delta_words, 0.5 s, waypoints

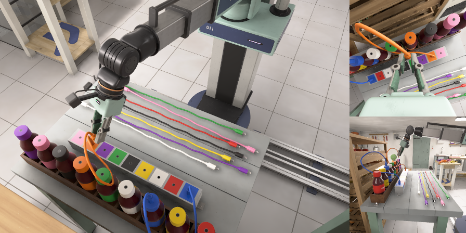R -212 606 396, -36 86 -37, -67 3 74, 15. Base. Camera 1666, -1 80 60, 100 1 0

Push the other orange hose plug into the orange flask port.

R left 52 down 28 near 37 tipnear 1 ccw 2 tipleft 4 close 15 B500500500
